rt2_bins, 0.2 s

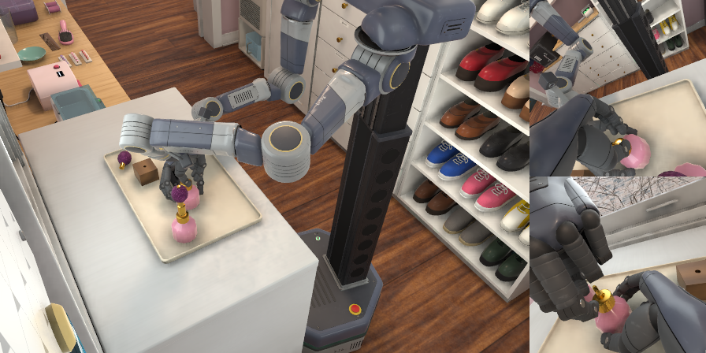R 510 127 35, -4 84 -55, 100 5 1, 51, tips 15 13 124, 24 79 125, 7 79 126, -10 44 56, -22 42 51. L 497 142 98, -1 0 -100, 83 56 0, 12, tips 19 -34 123, 23 -57 123, 6 -66 125, -10 -42 56, -22 -42 51. Base. Camera 623 983 936, -25 -67 -70, -95 32 3

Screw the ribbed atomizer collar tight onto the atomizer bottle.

0 128 128 128 128 128 128 161 128 128 128 128 128 128 128 128 128 128 128 128 128 128 128 109 146 131 128 128 128 214 126 131 129 129 124 130 128 128 128 128 130 130 128 129 131 128 128 128
